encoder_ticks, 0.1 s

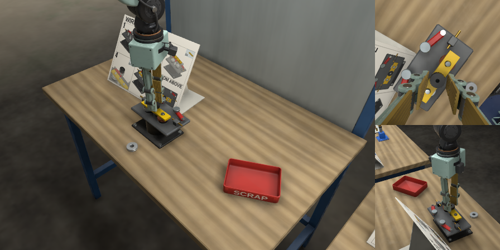R joints 10 43 92 0 45 -127, 860 -145 140, 0 0 -100, -89 -46 0, 40. Torso joints 155. Camera 350 -854 802, 51 54 -67, 73 -69 0
2161,2538,3092,2047,2560,598,40,155

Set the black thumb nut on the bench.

2162,2540,3088,2052,2567,827,40,155
